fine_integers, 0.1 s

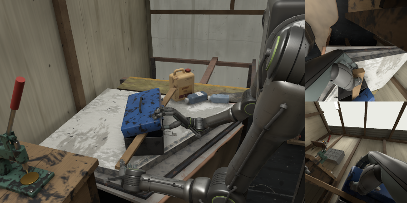R 572 -253 788, 81 55 -19, 18 6 98, 44, tips 18 32 147, 25 94 149, 5 94 150, -15 93 145, -33 94 130. L 642 28 729, 60 -80 0, 0 0 100, 16, tips 18 -39 148, 26 -73 150, 4 -73 149, -15 -65 145, -33 -67 130. Camera 171 779 1505, 33 -82 -47, -93 -35 -5
57182,-25347,78767,10130,17939,15261,4369,1830,3211,14745,2502,9368,14902,475,9353,14989,-1532,9350,14462,-3297,9382,13017,64250,2830,72852,15124,4982,5010,1602,1810,-3924,14825,2554,-7290,15043,449,-7322,14934,-1471,-6505,14474,-3298,-6700,13009

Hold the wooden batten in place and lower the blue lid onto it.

57036,-25269,78284,10195,18113,15225,4376,1831,3067,14744,2498,9204,14887,477,9302,14859,-1517,9233,14450,-3294,9510,13018,64231,2812,72873,15098,4955,5007,1643,1809,-3831,14824,2533,-7191,15013,454,-7269,14919,-1472,-6653,14474,-3298,-6847,13009
